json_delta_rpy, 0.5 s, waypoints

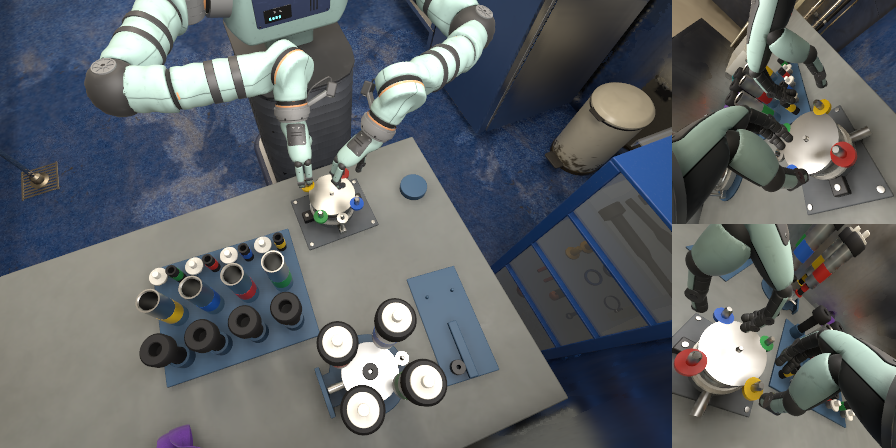R 521 -114 933, 1 -2 -100, 96 -29 2, 36, tips 13 15 105, 20 64 106, 5 63 106. L 562 -32 932, 2 -2 -100, -32 95 -2, 36, tips 13 -15 105, 20 -63 105, 5 -64 106. Base. Camera 942 -193 1578, -40 13 -91, 36 93 -2

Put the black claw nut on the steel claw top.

{"right": {"position": {"x": 0.9, "y": 0.6, "z": -0.4}, "rotation": {"roll": 0.0, "pitch": 0.1, "yaw": 0.0}, "thumb": {"thumb_x": 0.2, "thumb_y": 0.1, "thumb_z": 0.0}, "index": {"index_x": -0.3, "index_y": -0.1, "index_z": 0.0}, "middle": {"middle_x": 0.0, "middle_y": 0.1, "middle_z": 0.0}}, "left": {"position": {"x": 1.5, "y": 0.9, "z": -0.5}, "rotation": {"roll": 0.0, "pitch": 0.1, "yaw": 0.0}, "grip": 0.45, "thumb": {"thumb_x": 0.2, "thumb_y": 0.0, "thumb_z": 0.0}, "index": {"index_x": -0.3, "index_y": 0.2, "index_z": -0.1}, "middle": {"middle_x": 0.0, "middle_y": -0.1, "middle_z": 0.0}}, "base": {"forward": 37.1, "left": -29.5, "turn_left": -8.5}}
